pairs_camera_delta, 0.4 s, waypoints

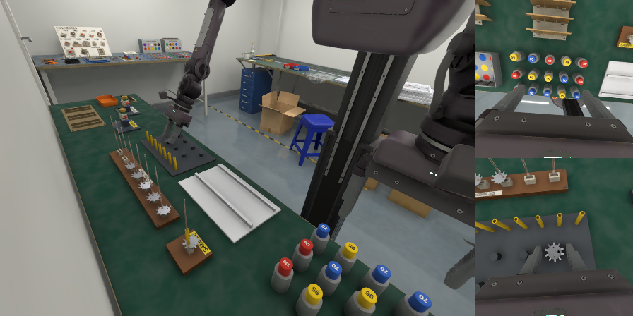R -269 -79 838, -45 88 17, -65 -45 62, 46. L 194 98 264, -6 84 55, -65 -45 61, 110. Base. Camera 430, 6 -84 -54

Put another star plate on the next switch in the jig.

R: position x=+0 y=+0 z=+0 rotation rx=-0.3 ry=-0.2 rz=+0.2 grip=-24 | L: position x=+0 y=+0 z=+0 | base forward=+0 left=+0 turn_left=+0.0
